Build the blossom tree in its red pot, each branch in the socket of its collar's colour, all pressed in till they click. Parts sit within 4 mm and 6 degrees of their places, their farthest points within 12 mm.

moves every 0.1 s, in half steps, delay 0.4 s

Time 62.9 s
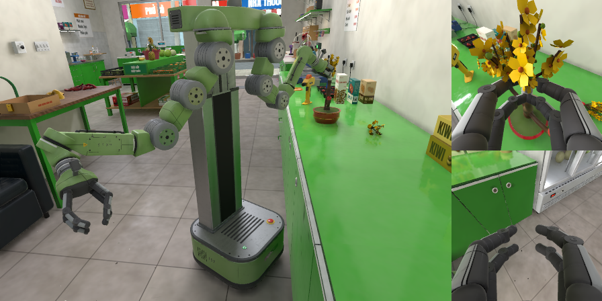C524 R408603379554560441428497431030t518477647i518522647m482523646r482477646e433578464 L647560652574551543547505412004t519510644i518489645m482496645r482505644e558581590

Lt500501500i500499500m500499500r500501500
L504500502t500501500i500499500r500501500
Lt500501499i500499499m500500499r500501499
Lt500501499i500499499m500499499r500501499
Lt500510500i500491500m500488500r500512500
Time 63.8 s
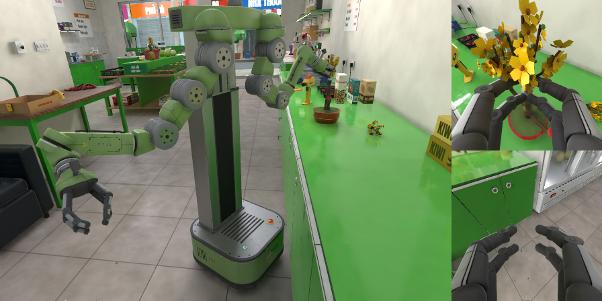C524 R408603379554560441428497431030t518477647i518522647m482523646r482477646e433577464 L647560652575551543547505412013t519514644i518485645m482493645r482508644e558581590

L472494485t500495500
L468492483m500499500
L470492485
L479494488
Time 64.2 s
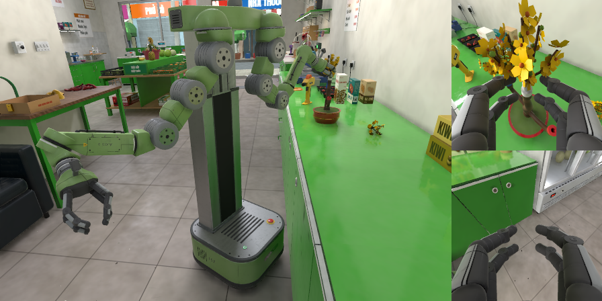C524 R408603379554560441428497431030t518477647i518522647m482523646r482477646e433577464 L646560652575551543547505412038t519528646i518475646m482478646r482521646e557581589

L487498493
hold
hold
hold
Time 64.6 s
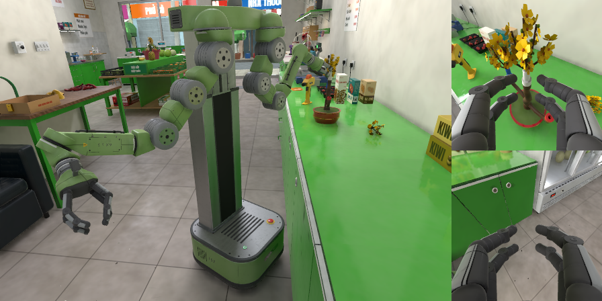C524 R408603379554560441428497431030t518477647i518522647m482523646r482477646e433577464 L639558648575551543547505412031t519524646i518476646m482477646r482523647e553581585

L503506492500504502500t500498500i500504499m500504499r500495499
L504512479505510506500t500490497i500515495m500515495r500484495
L506520461510518513500t500496499i500506498m500506498r500493498
L510530445510526519500t500502501i500497501m500496501r500505501
L516538430513534523500i500492503
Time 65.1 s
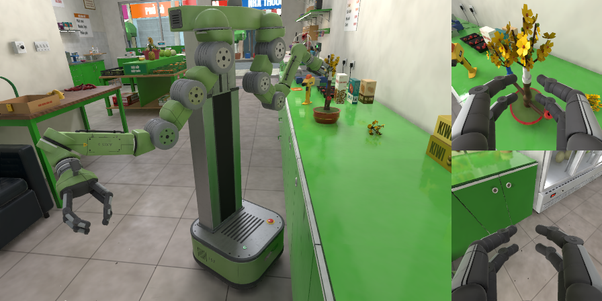C524 R408603379554560441428497431030t518477647i518522647m482523646r482477646e433577464 L637557647575551543547505412031t519524646i518476646m482477646r482523647e552581585

L520540423517538526500m500494502r500507502
L522542427517540528500
L527542433515540528500e510498503
L529540436515540526500e519498506
